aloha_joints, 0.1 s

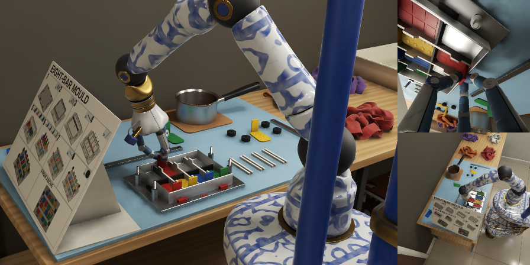R joints -37 32 -15 101 -10 56 30, 476 126 64, -2 -31 -95, 100 0 -2, 0, tips 0 -10 146, 4 5 145, -7 5 145. Torso joints 446. Base. Camera -595 789 701, 74 -53 -41, -57 -82 4
[-0.651, 0.562, -0.260, 1.768, -0.173, 0.986, 0.523, 0.00, 0.000, -0.010, 0.146, 0.004, 0.005, 0.145, -0.007, 0.005, 0.145, 0.446, 0.000, 0.000, 0.000]

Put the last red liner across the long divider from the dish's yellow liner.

[-0.651, 0.564, -0.260, 1.772, -0.173, 0.975, 0.525, 0.02, 0.000, -0.011, 0.146, 0.006, 0.006, 0.145, -0.008, 0.006, 0.145, 0.446, 0.000, 0.000, 0.000]
